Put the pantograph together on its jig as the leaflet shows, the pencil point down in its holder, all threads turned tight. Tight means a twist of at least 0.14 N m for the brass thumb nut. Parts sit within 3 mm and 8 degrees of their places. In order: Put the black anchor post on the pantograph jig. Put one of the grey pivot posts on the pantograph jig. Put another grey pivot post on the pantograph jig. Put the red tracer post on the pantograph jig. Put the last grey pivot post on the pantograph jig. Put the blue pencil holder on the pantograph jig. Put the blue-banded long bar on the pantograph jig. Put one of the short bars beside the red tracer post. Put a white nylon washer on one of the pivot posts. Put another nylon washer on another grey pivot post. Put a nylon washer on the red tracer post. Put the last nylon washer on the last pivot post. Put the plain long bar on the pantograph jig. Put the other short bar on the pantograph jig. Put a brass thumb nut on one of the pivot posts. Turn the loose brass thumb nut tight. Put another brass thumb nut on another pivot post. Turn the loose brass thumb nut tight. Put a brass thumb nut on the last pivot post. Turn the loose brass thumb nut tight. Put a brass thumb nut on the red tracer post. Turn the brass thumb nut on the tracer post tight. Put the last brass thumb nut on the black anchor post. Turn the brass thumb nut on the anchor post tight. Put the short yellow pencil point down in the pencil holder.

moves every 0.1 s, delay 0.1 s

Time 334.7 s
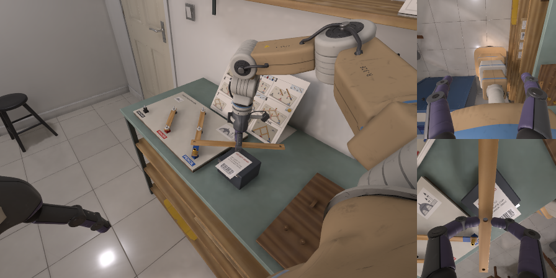C542 R523626376500600500493500400018t500481630i500515631e560535344 L446573268500600499576500565126t500575646i500426647e410497228 E460542

B547500501
B547500501
B549500500
B550500500
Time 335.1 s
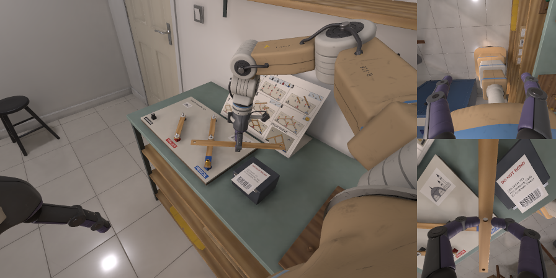C542 R523626376500600500493500400018t500481630i500515631e561535344 L446573268500600499576500565126t500575646i500426647e410497229 E460542

B548500500
B549500500
B549500500
B548500500
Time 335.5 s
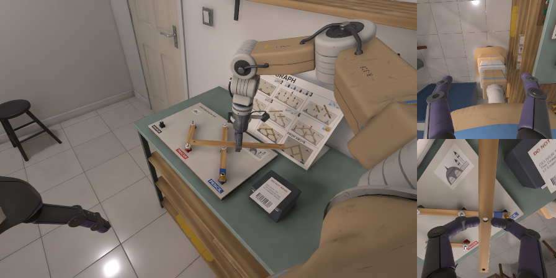C542 R523626376500600500493500400018t500481630i500515631e561535344 L446573268500600499576500565126t500575646i500426647e410497228 E460542

B548500500
B546500500
B546500500
B544500500
